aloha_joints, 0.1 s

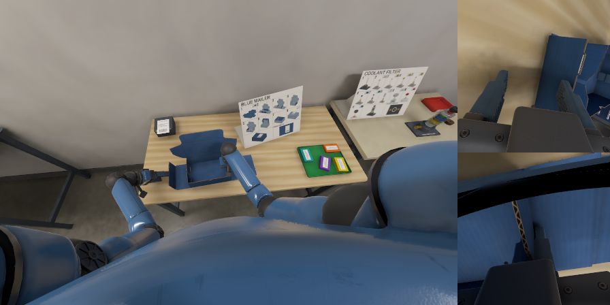R joints -20 8 84 0 -92 20, 462 -78 15, 0 0 -100, 0 -100 0, 6. L joints 34 6 82 41 -96 -26, 465 297 50, 26 -62 -74, 1 -77 64, 68. Torso joints 752. Base. Head -10 60. Camera 93 -11 861, 49 -9 -87, -18 -98 0
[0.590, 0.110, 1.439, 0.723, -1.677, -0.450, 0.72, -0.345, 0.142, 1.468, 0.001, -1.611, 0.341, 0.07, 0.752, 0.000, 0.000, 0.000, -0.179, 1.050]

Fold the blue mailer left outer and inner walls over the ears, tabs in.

[0.569, 0.107, 1.386, 0.833, -1.674, -0.431, 0.72, -0.344, 0.145, 1.444, 0.001, -1.593, 0.341, 0.00, 0.751, 0.000, 0.000, 0.000, -0.178, 1.050]
